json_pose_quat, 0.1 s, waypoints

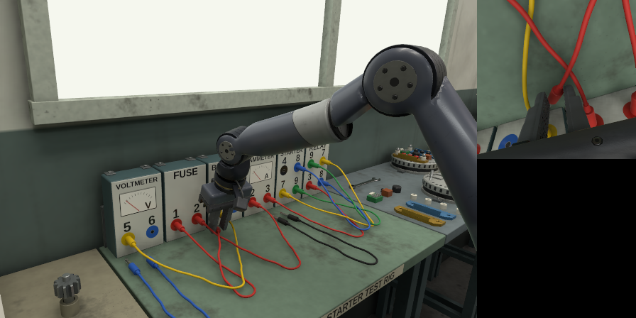R 628 239 33, 31 5 -95, -15 99 0, 21. Base. Camera -78 557 423, 85 -44 -28, -46 -89 3
{"arm": {"position": [0.628, 0.239, 0.033], "rotation": [0.161, -0.076, 0.984, 0.012], "gripper": 0.021}, "base": [0.000, 0.000, 0.000]}

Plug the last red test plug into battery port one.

{"arm": {"position": [0.629, 0.238, 0.026], "rotation": [0.167, -0.072, 0.983, 0.013]}, "base": [0.000, 0.001, 0.000]}
